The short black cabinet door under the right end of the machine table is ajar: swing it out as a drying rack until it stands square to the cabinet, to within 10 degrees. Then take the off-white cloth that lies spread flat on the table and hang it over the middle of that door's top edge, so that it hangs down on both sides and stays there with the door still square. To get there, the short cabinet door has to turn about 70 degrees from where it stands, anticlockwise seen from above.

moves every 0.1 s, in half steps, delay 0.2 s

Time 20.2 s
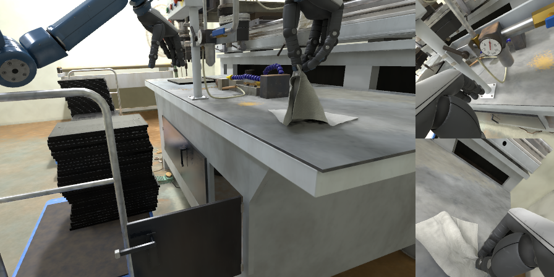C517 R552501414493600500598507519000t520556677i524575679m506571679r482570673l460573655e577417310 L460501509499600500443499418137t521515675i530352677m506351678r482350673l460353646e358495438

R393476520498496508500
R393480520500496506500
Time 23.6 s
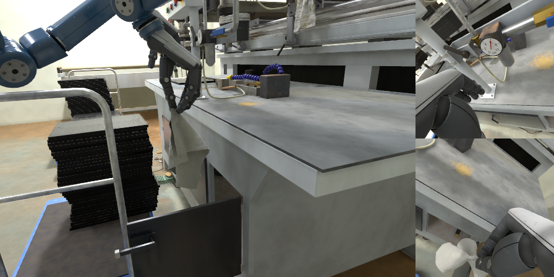C517 R478534431486599498596515523000t520556677i524575679m506571679r482570673l461573655e544436366 L460501509499600499443499418137t521515675i530352677m506351678r482350673l460353646e358495438

R511598487500500502500
R513594477498502502500
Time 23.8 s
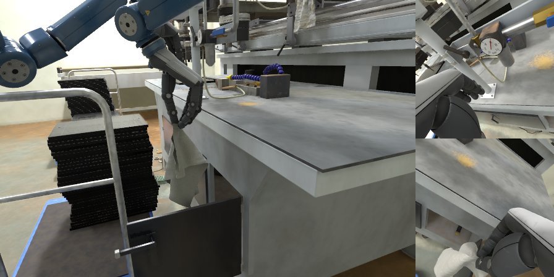C517 R478546431485599497596515522000t520556677i524575679m506571679r482570673l461573655e542442366 L460501509499600499443499418137t521515675i530352677m506351678r482350673l460353646e358495438

R518586463498502500500
R525566443498500500500
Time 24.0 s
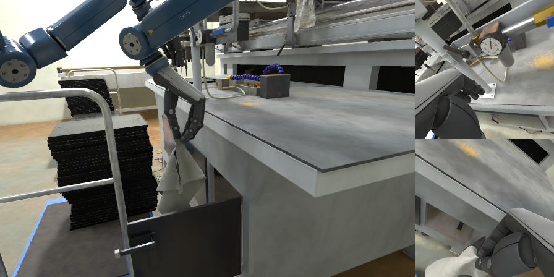C517 R479556430485599496596516522000t520556677i524575679m506571679r482570673l461573655e541447364 L460501509500600499443499418137t521515675i530352677m506351678r482350673l460353646e358495438

R532546430498500500500
R535530420498502502500
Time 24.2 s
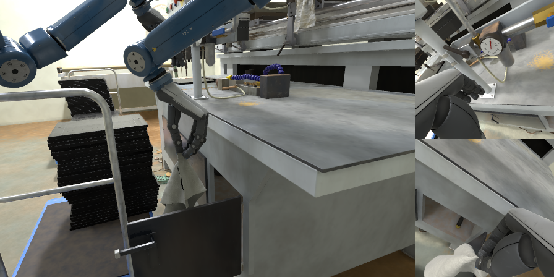C517 R481565425485599494596516521000t520556677i524575679m506571679r482570673l461573655e542451361 L460501509500600499443499418137t521515675i530352677m506351678r482350673l460353646e358495438

R531524418496502502500
R529526420
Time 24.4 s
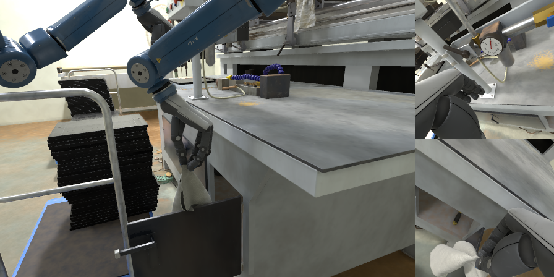C517 R485570417484599494596517521000t520556677i524575679m506571679r482570673l461573655e546452356 L460501509500600499443499418137t521515675i530352677m506351678r482350673l460353646e358495438

R526530425496500500500
R524540433494502502500
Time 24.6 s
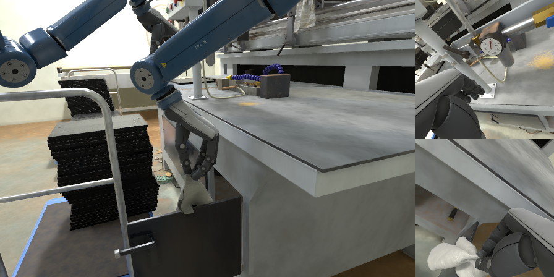C517 R488572409484598493596517520000t520556677i524575679m506571679r482570673l461573655e550453350 L460501509500600499443499418137t521515675i530352677m506351678r482350673l460353646e358495438

R521550443
R517560455496500500500
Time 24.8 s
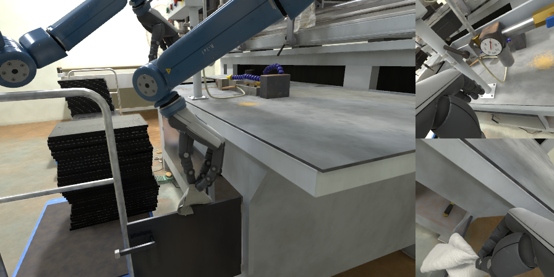C517 R491576401484598491596518520000t520556677i524575679m506571679r482570673l461573655e552454346 L460501509500600499443499418137t521515675i530352677m506351678r482350673l460353646e358495438

R514564465496500500500
R508568474
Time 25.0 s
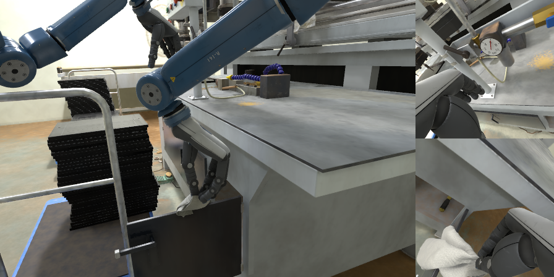C517 R493582395483598490596519519000t520556677i524575679m506571679r482570673l461573655e552457343 L460501509500600499443499418137t521515675i530352677m506351678r482350673l460353646e358495438

R505568484498500500500
R502566494498500500500
